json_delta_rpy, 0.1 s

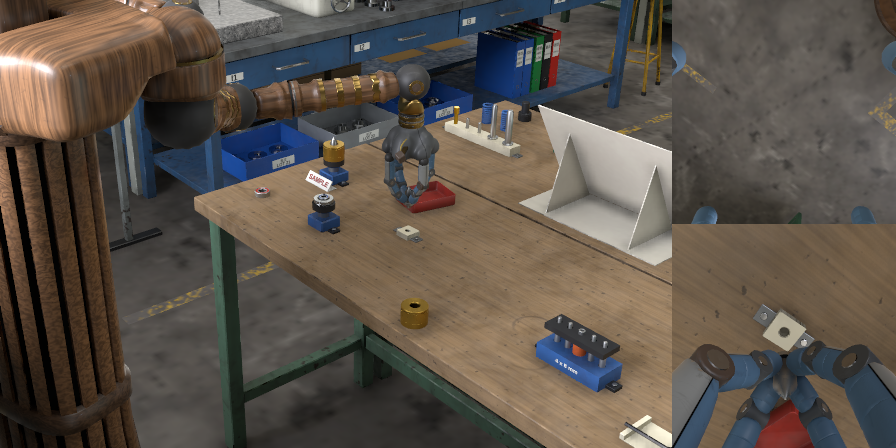R 781 -281 113, 1 0 -100, 43 90 0, 12, tips 0 -16 179, 17 0 179, 0 16 179, -15 0 178. L 446 578 291, 15 -1 -99, -39 -92 -5, 195, tips 0 110 179, 110 0 179, 0 -110 179, -110 0 179. Base. Camera -986 -1338 1094, 72 52 -46, 58 -81 0

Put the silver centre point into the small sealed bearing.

{"right": {"position": {"x": -2.4, "y": 5.6, "z": 16.8}, "rotation": {"roll": -0.2, "pitch": -3.1, "yaw": 0.0}, "grip": 0.00}}
